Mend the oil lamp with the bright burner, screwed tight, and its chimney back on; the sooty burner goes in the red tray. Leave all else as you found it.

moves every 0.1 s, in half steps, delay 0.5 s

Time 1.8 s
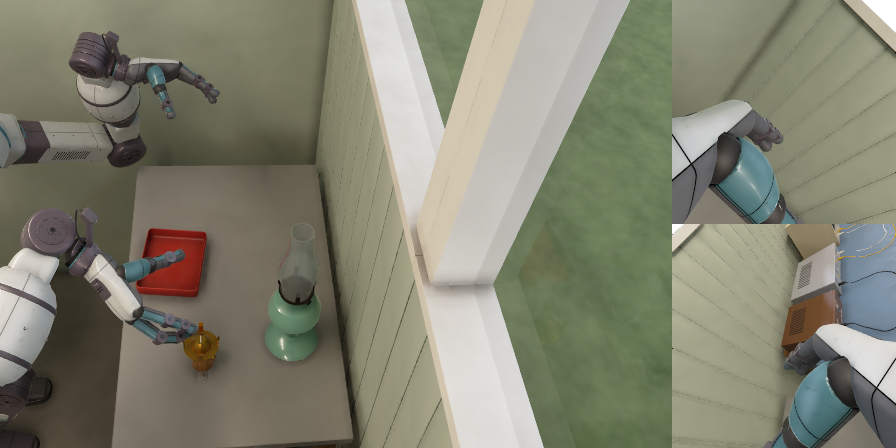C550 R455770428584540537524534409119t521486652i530630654m506630655e363778335 L440778569570534438440482422119t521513652i530370654m506370654e379864618

hold
R500496500 L500496500
R498488501e511506502 L498488501e503490493
R498474501e518506505 L498476501e501480490
R499464498e518498505 L499464498e500470488
R499454498e513486506 L499454498e501460490
R499446498e514478508 L497444499e505450490
R498438501e516472511 L498438501e511444491
R499446503499500498500e513470509 L500444500e506450491
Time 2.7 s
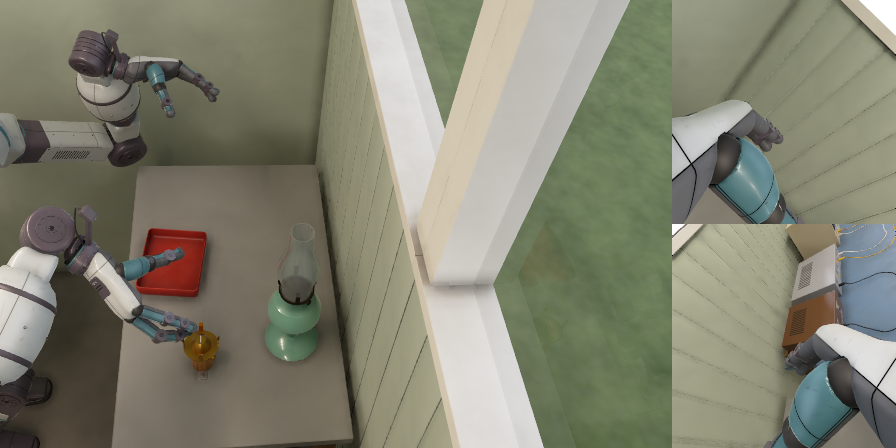C550 R455767428583540537524534409119t521486652i530630654m506630655e365778336 L440776569570534438440482422119t521513652i530370654m506370654e380861617

R501450502e507470507 L500450500e502454492
R502454499e505468504 L500454500e499458491
R499448498e506466506 L500450500499500498500e502456492
R500456500e503468505 L500458500e497462492
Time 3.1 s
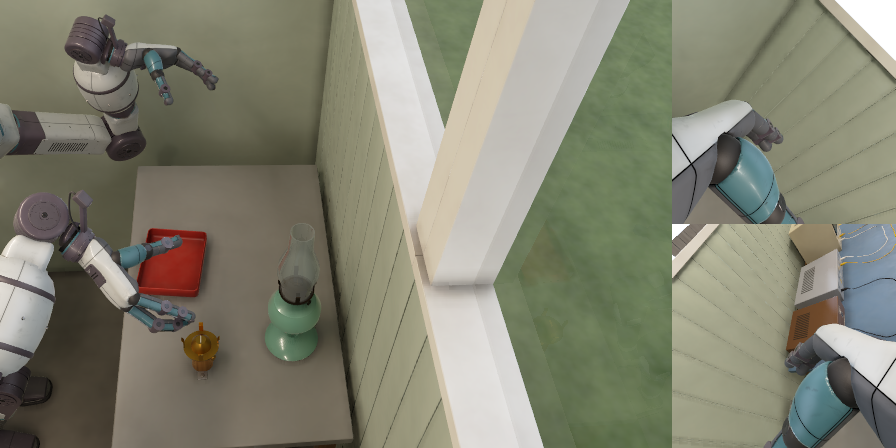C550 R454756427583540537524534409119t521486652i530630654m506630655e368774338 L439764569570534438440482422119t521513652i530370654m506370654e381851615

R500460500e503470505 L500458500e497462492
R501456502e503468505 L500456500e499458491
R498454501e503464505 L500452500502500499500e501456490
R498456501e500464504 L500456500e499458491
